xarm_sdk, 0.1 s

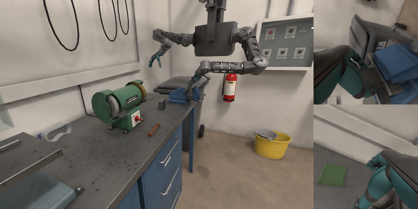R 380 -404 1213, 22 1 -98, 7 -100 1, 96, tips 15 -12 123, 21 106 124, 4 106 125, -13 107 122. L 360 -55 1073, 11 -70 -70, 99 12 4, 31, tips 18 -17 124, 18 -81 126, 6 -45 63, -10 -43 56. Base. Camera 1504 441 1364, -75 -56 -35, -59 81 -6
right.set_servo_cartesian([380.0, -403.5, 1213.0, 179.6, -12.4, 4.1])
right.set_gripper_position(850)
right.move_thumb(14.9, -12.0, 123.1)
right.move_index(21.1, 105.6, 124.2)
right.move_middle(3.9, 106.3, 125.3)
right.move_ring(-12.5, 106.7, 121.6)
left.set_servo_cartesian([359.6, -55.3, 1073.2, 176.9, 45.1, 94.8])
left.set_gripper_position(275)
left.move_thumb(18.2, -16.8, 124.5)
left.move_index(17.9, -80.7, 125.7)
left.move_middle(5.9, -45.0, 62.9)
left.move_ring(-10.0, -43.4, 55.8)
base.move(0.0, 0.0, 0.0)

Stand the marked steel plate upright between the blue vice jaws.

right.set_servo_cartesian([380.3, -403.6, 1213.1, 179.6, -12.5, 4.1])
left.set_servo_cartesian([359.6, -55.3, 1070.3, 176.9, 45.1, 94.7])
left.set_gripper_position(144)
left.move_thumb(19.5, -59.5, 108.5)
left.move_index(20.5, -35.2, 109.1)
left.move_middle(6.0, -45.0, 63.0)
left.move_ring(-10.0, -43.5, 55.8)
base.move(0.2, 0.0, 0.0)
